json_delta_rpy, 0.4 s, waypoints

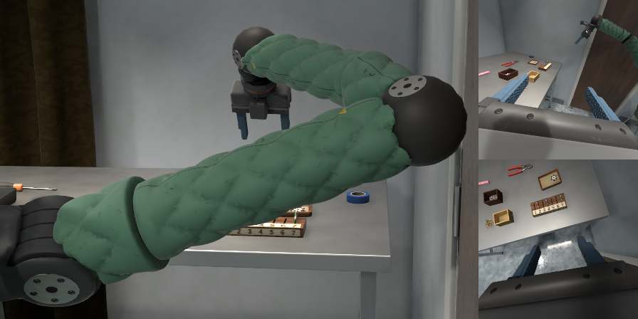R 557 -577 294, 51 -9 -85, -23 -97 -3, 72. L 717 111 241, -1 -100 -7, -100 1 -5, 110. Camera -1019 -479 619, 97 -3 -23, -3 -100 -3

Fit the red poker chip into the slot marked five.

{"right": {"position": {"x": 46.8, "y": 4.6, "z": -25.6}, "rotation": {"roll": 0.9, "pitch": 4.2, "yaw": 0.1}, "grip": 0.55}, "left": {"position": {"x": 0.7, "y": -2.7, "z": -0.1}, "rotation": {"roll": 0.1, "pitch": 0.0, "yaw": 0.0}}}
